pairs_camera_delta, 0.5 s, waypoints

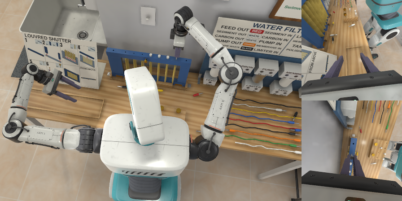R 133 -236 1230, 0 41 91, -16 90 -41, 12. L -406 -36 1332, 66 41 64, -15 90 -42, 70. Base. Camera 2106, 0 -42 -91

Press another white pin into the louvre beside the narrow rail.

R: position x=+0 y=+14 z=+30 rotation rx=+0.1 ry=-0.1 rz=+0.0 grip=-12 | L: position x=+0 y=+0 z=+0 | base forward=+0 left=+0 turn_left=+0.0
